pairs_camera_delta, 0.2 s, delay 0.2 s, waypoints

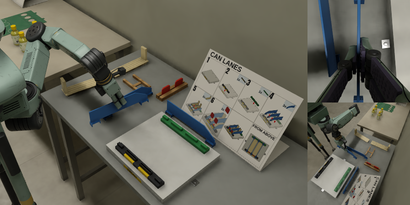R -136 -2 1324, 29 57 77, 58 53 -62, 3. Base. Camera 966, 1 -76 -64

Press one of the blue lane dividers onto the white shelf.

position x=+13 y=-7 z=-23 rotation rx=-0.1 ry=+7.3 rz=+6.1 grip=-3 | base forward=+0 left=+0 turn_left=+0.0
